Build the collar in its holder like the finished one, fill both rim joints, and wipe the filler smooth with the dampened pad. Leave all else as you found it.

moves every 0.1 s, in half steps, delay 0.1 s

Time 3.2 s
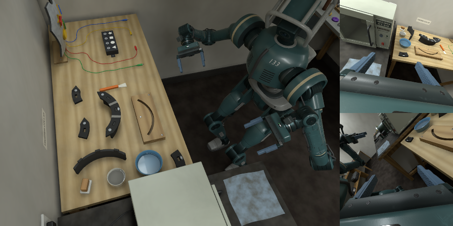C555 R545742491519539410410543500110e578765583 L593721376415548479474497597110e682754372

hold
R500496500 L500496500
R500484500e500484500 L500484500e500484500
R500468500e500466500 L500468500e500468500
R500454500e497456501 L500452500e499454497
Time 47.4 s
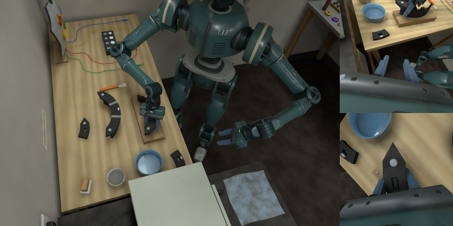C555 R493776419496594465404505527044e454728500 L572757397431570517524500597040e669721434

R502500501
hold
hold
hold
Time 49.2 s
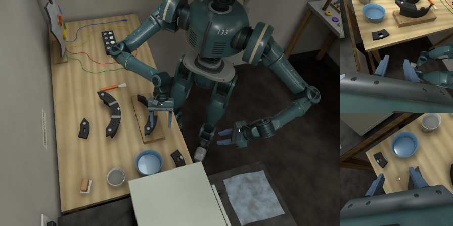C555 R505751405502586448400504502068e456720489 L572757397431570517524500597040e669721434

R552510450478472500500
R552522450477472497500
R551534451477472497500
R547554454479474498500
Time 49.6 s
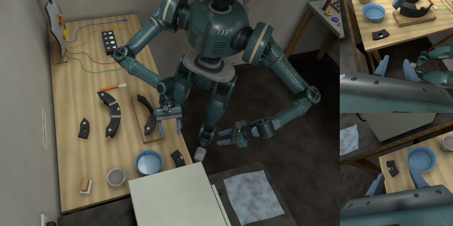C555 R516753394514576437402502481068e461723485 L572757397431570517524500597040e669721434

R545572460480476495500
R532582471485484495500e526534502
R520582483490490497500
R511564492
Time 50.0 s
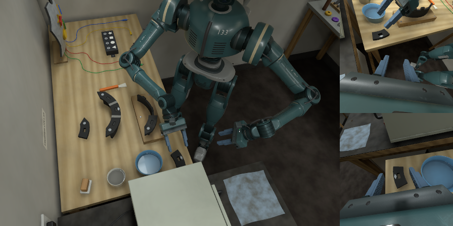C555 R525767385527566430407500464068e467730485 L572757397431570517524500597040e669722434

R504546497498498499500
R503524499
hold
hold
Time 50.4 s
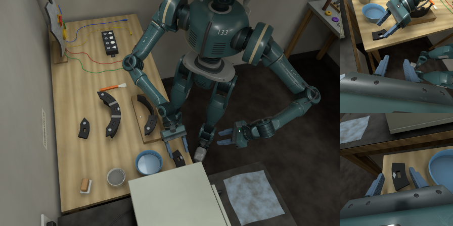C555 R526777384529565429408500462068e470734485 L572757397431570517524500597040e669722434

hold
R498518490502500501496
R499534479503500499492
R503534479
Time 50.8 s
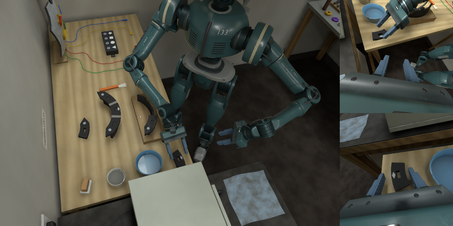C555 R526781382529565430407500462060e472734484 L572757397431570517524500597040e669722434

R504526487
R503516495
hold
R500502500
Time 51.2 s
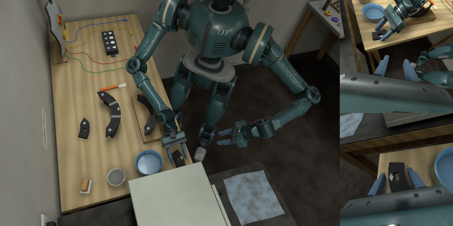C555 R526784380529565430407501462060e474735482 L572757397431570517525500597040e669722434

R500502500500500500479
hold
hold
hold
hold
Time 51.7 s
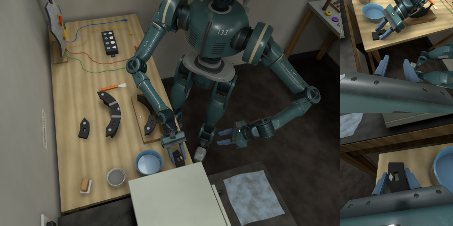C555 R526784380529565430407500462044e474735483 L572757397431570517525500597040e669722434

hold
R500500500
R500484500500500500497
R500468500
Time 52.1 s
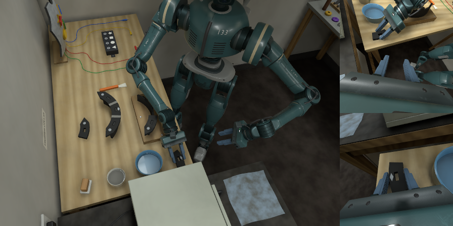C555 R526784380529565430407500462040e474735483 L572757397431570517524500597040e669722434

R498462499
R498470499
R500484500
R501494498
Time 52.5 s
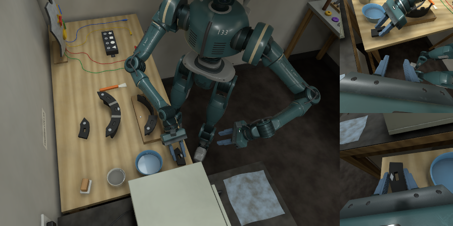C555 R526778380529565430407500462039e472733482 L572757397431570517524500597040e669722434

hold
hold
hold
R497468505
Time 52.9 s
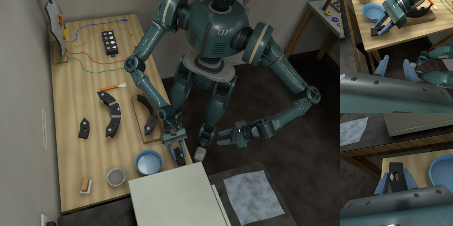C555 R526777380529565430407500462039e472733482 L572757397431570517524500597040e669722434

R492436512502502501500
R483414525e458466508
R478412540501502498500e448464519
R465418557
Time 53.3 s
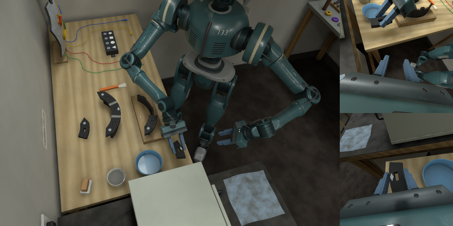C555 R523761385528565430407501463039e464727484 L572757397431570517525500597040e669722434

R459432569501504498500
R452448579500506500500
R450462587500506500500
R446476592501504498500
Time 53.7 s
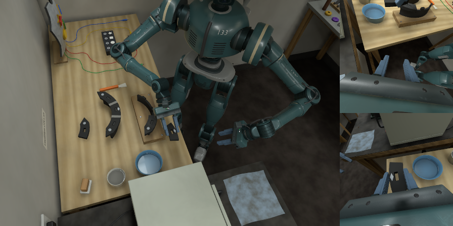C555 R515750399526565429406501466039e455724493 L572757397431570517525500597040e669722434

R445488593501504498500e449478595
R447500594501504498500e454476602
R446510596501506498500e464476609
R448522592501506498500
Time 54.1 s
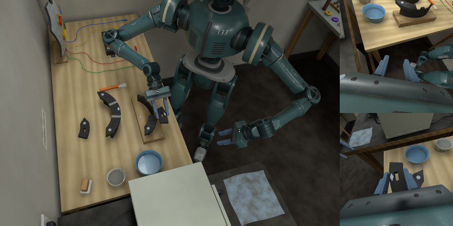C555 R503748422524565428405502470039e443718519 L572757397431570517525500597040e669722434

R452532583501504498500
R460544572
R471550555500502500500
R481548535
